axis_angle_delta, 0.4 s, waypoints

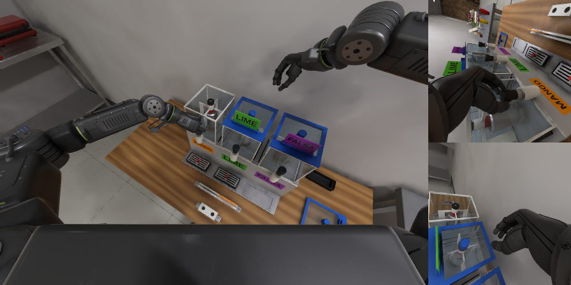R 511 -198 485, 1 21 -98, 98 18 5, 12, tips 12 27 104, 20 52 105, 6 52 105, -9 34 55, -18 33 50. L 500 70 284, 50 -28 -82, 51 86 3, 24, tips 12 -20 105, 20 -57 106, 5 -56 105, -9 -36 47, -18 -35 42. Base. Head 0 57. Camera 124 0 763, 54 0 -84, 0 -100 0

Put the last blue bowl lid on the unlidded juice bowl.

right position: 0.0 0.0 0.0; thumb: 0.0 0.0 0.0; index: 0.0 -0.1 0.0; middle: 0.0 0.0 0.0; ring: 0.0 0.0 0.0; little: 0.0 0.0 0.0
left position: -0.3 0.8 2.8; gripper: 3.0; thumb: 0.1 0.2 0.0; index: -0.1 -0.4 0.0; middle: 0.0 -0.3 0.0; ring: 0.0 0.1 0.3; little: 0.0 0.1 0.4
base: 0.0 0.0 0.0
